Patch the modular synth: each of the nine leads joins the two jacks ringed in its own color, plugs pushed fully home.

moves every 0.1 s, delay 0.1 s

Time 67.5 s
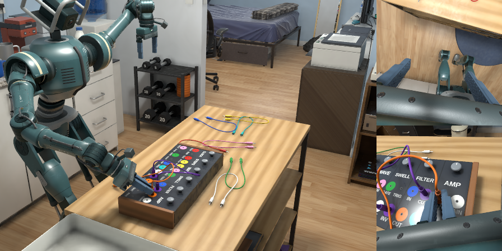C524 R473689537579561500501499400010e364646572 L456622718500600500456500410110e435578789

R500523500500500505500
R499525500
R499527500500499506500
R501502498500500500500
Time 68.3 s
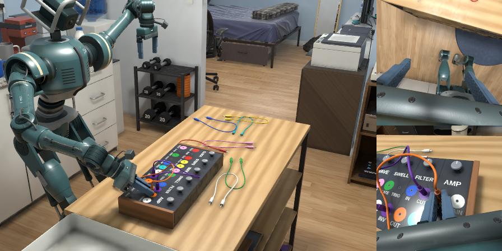C524 R473690537579561500501499400010e364647572 L456622718500600500456500410110e435578789

hold
R500500499
R500500499500500499512
hold
hold
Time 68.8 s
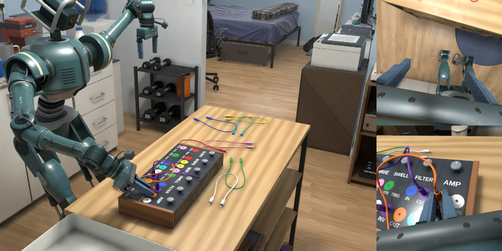C524 R473690536579561500501499400018e364647572 L456622718500600500456500410110e435578789

hold
R499499501
R493491500
R485483500
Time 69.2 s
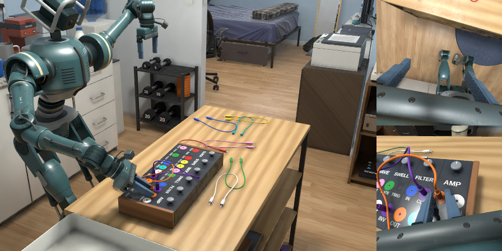C524 R472689537579561500501499400022e364647572 L456622718500600500456500410110e435578789

R479475500500500501500
R476471502500501502500
R476466505500504505500
R477465510500506510505
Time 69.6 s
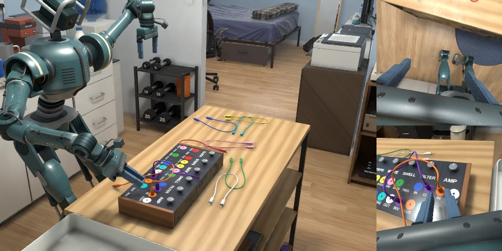C524 R464679537578562499499499400022e353643568 L456622718500600500456500410110e435578789

R480465516501510516500
R482470520503514520500e505471496
R483478524504517523500
R482488525505518524500
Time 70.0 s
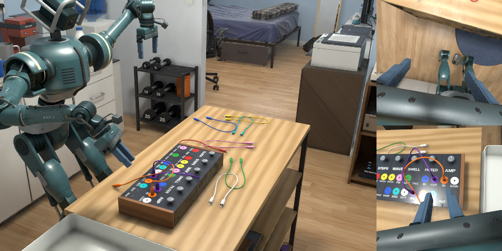C524 R455664544561579489483499401027e348632565 L456622718500600500456500410110e435578789

R482496527507518524500
R482500529509518524500
R483502530511518523500
R482503531512518523500
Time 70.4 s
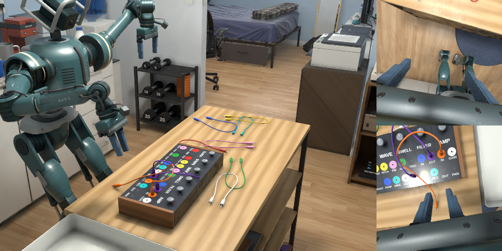C524 R447663556527595486458499409027e358625566 L456622718500600500456500410110e435578789

R483505531513517521500
R484508531514517520500
R485517528514515517500
R488525524513513514500
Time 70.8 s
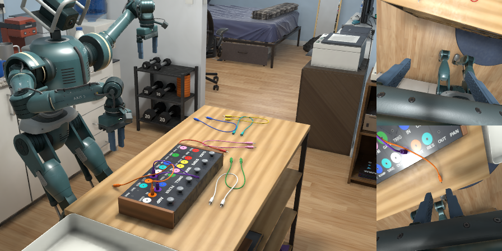C524 R440665569496600503436499423027e368624570 L456622718500600500456500410110e435578789

R491528519510510511500
R494523513507507507500e503509502
R497514507504504503500
hold
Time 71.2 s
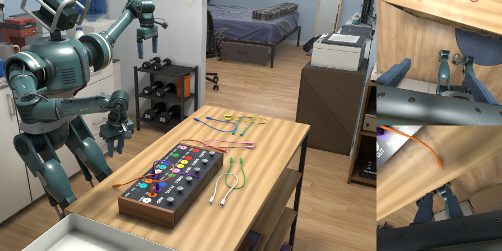C524 R437676576484597517426500432027e371629571 L456622718500600500456500410110e435578789

hold
R500500500
R500502499
R502511495500498500500
R505521490500495500500
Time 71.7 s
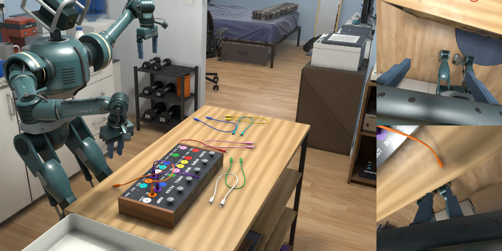C524 R437677576484597518426500432027e371630571 L456622718500600500456500410110e435578789

R507530486500493500500
R508535484500493500500
R507535485500494500500
R506534488500494500500
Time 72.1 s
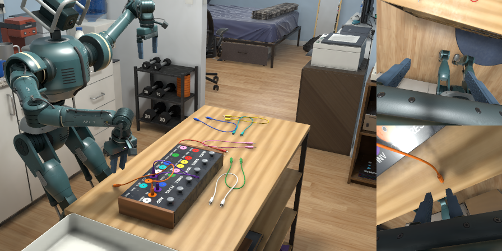C524 R440690570482597516433500426027e375634574 L456622718500600500456500410110e435578789

R502531493500495499500
R497526499
R495521502
R497516503
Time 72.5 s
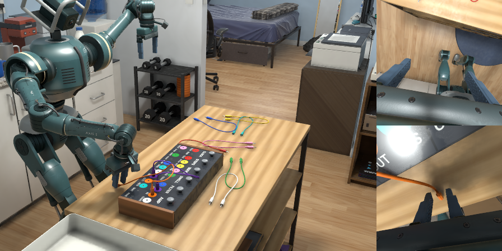C524 R439702567481597516437500422027e378639576 L456622718500600500456500410110e435578789

R498512502
R499509501e500500500
hold
hold
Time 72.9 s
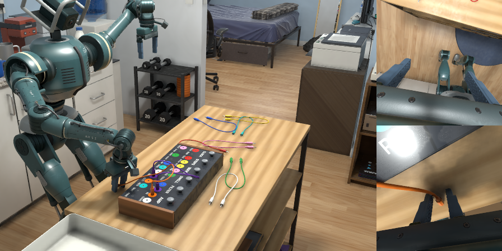C524 R439706568482597515437500422027e377641576 L456622718500600500456500410110e435578789

hold
R499504501500500500473
hold
hold
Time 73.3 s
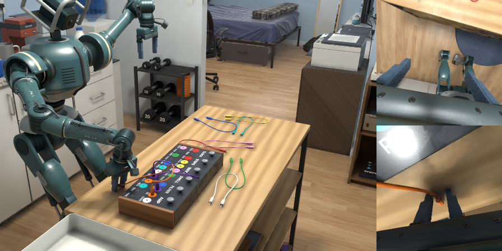C524 R439706568482597514437500422022e377641576 L456622718500600500456500410110e435578789

hold
R500504501
hold
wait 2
R500492500
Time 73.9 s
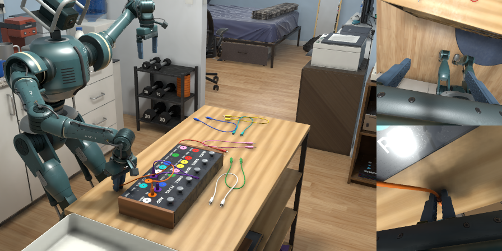C524 R439706568482597515437500422011e377641576 L456622718500600500456500410110e435578789

R501480499499499499500
R504467496497499496500
R508463494494498493500
R516459489491497488500
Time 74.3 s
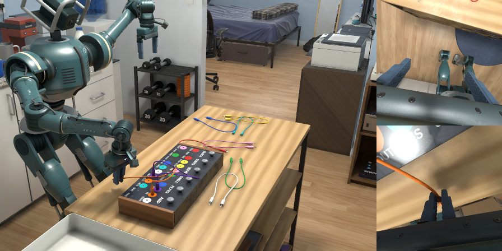C524 R440697567485598512438500422011e375638574 L456622718500600500456500410110e435578789

R522457484487496483500
R527453480485495479500
R530454479484494477500e484482492
R532461479484493475500
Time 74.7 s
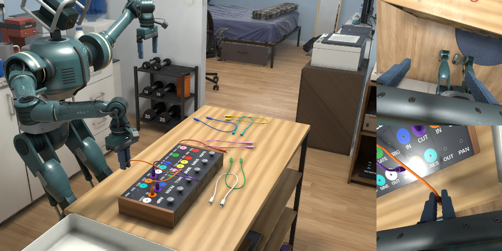C524 R450678560511599492443500418011e370631571 L456622718500600500456500410110e435578789

R532469479484493474500
R531478479485494474500
R531485480485494474500
R529493484487495475500
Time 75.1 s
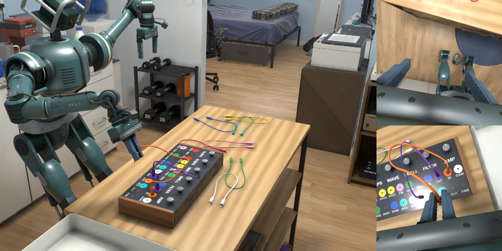C524 R463666551547584474452500412011e364628568 L456622718500600500456500410110e435578789

R524499490489495478500
R516508499492496484500
R508517508496498491500
R502523514498499496500
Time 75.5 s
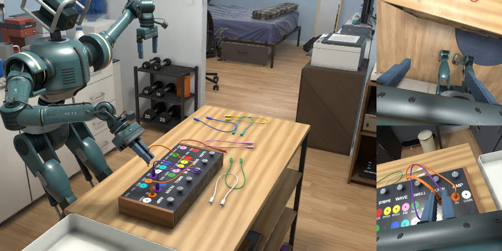C524 R472667549570563467458499409011e359634567 L456622718500600500456500410110e435578789

R499525516e498509501
R498522514e499506501
R499516510
R500509507
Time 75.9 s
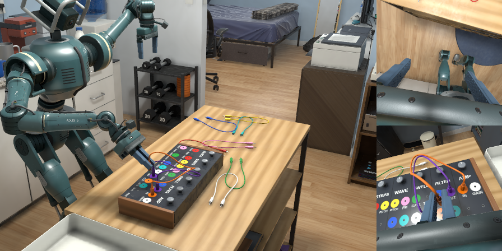C524 R472676555572561467458499409011e358638568 L456622718500600500456500410110e435578789

hold
hold
hold
R498503500497501493500
R496506501494501486500
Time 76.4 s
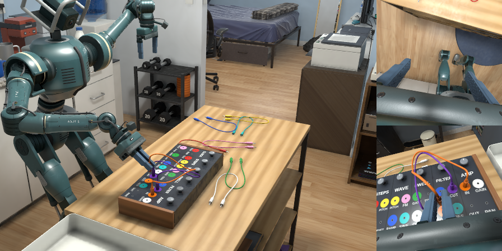C524 R472677556571562467458499409011e358639568 L456622718500600500456500410110e435578789

R495508503492500482500
R495506503492499482500
R495506504492500482500
R495505503492500484500
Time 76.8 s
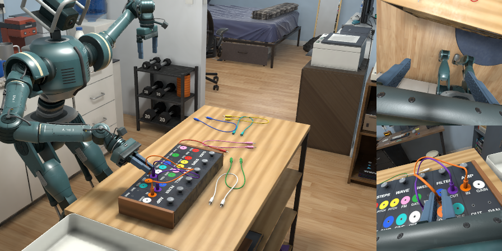C524 R470680557583540462458500409011e351647569 L456622718500600500456500410110e435578789

R497504503495500490500
R499501501498500496500
hold
hold
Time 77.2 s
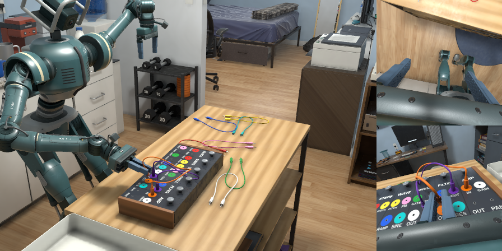C524 R469682558588524459458500409011e347656572 L456622718500600500456500410110e435578789

hold
R500501499
R500502500499500501500
R500504500
R500505500
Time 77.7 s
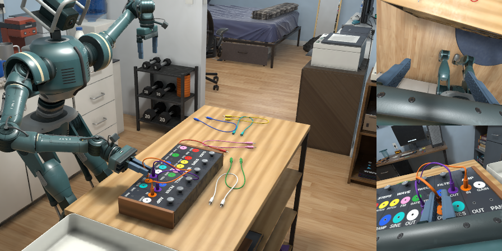C524 R469682558588525459458499409011e347656572 L456622718500600500456500410110e435578789

R500506500
R501505500
R500506500
R500509500
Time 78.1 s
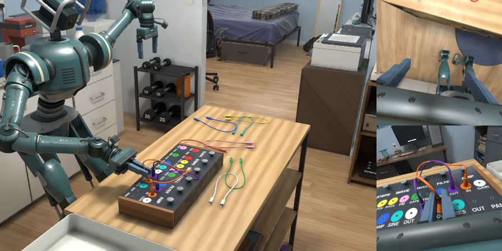C524 R469684558588524459458498409011e347657572 L456622718500600500456500410110e435578789

R500511500501500502500
R500514500
R500517500502500503500
R500519500502500504500
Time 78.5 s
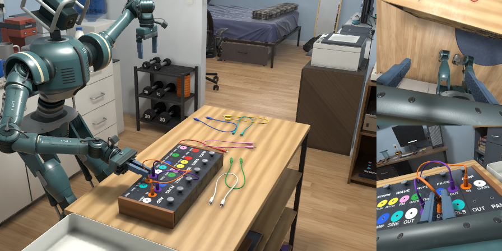C524 R469684558588523459458498409011e347658573 L456622718500600500456500410110e435578789

R500522500e503498499
R501523499502500505500e504499500
R501525499503500505500
R502502498501500500500
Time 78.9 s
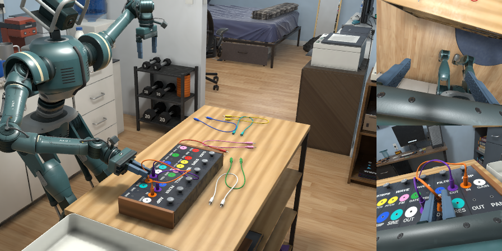C524 R468684558588523459458498409011e347657573 L455622718500600500456500410110e435578789

hold
hold
hold
L500500500
